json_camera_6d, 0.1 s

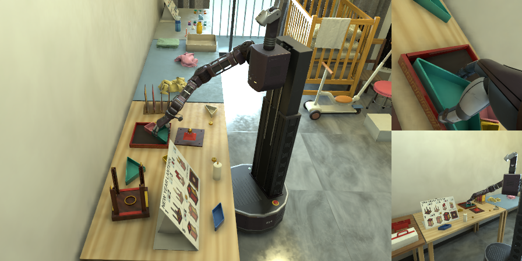R -200 17 1976, -4 79 61, -92 20 -33, 70, tips 13 0 105, 20 80 106, 5 86 105, -8 35 47, -18 35 43. Base. Camera 1226, 2 -81 -59
{"arm": {"position": [-0.200, 0.017, 1.976], "rotation": [0.383, 0.581, -0.718, -0.923, 0.205, -0.327], "gripper": 0.070, "thumb": [0.013, 0.000, 0.105], "index": [0.020, 0.080, 0.106], "middle": [0.005, 0.086, 0.105], "ring": [-0.008, 0.035, 0.047], "little": [-0.018, 0.035, 0.043]}, "base": [0.000, 0.000, 0.000]}

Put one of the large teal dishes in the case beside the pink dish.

{"arm": {"position": [-0.200, 0.017, 1.976], "rotation": [0.384, 0.581, -0.718, -0.922, 0.205, -0.327], "gripper": 0.058, "thumb": [0.013, 0.000, 0.105], "index": [0.020, 0.081, 0.106], "middle": [0.005, 0.087, 0.105], "ring": [-0.008, 0.036, 0.047], "little": [-0.018, 0.034, 0.043]}, "base": [0.000, 0.000, 0.000]}
